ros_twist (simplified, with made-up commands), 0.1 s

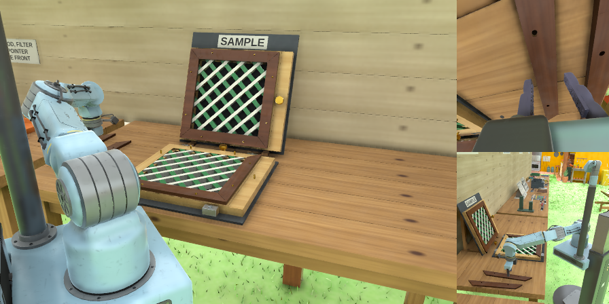R 163 691 44, 1 0 -100, -61 79 0, 46. Base. Camera -24 -606 524, 45 81 -37, 87 -49 0

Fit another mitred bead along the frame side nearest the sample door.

twist: {linear: {x: -0.001, y: 0.000, z: -0.005}, angular: {x: 0.00, y: 0.00, z: 0.00}}
gripper: {position: 0.046}
cmd_vel: {linear: {x: 0.000, y: 0.000}, angular: {z: 0.00}}
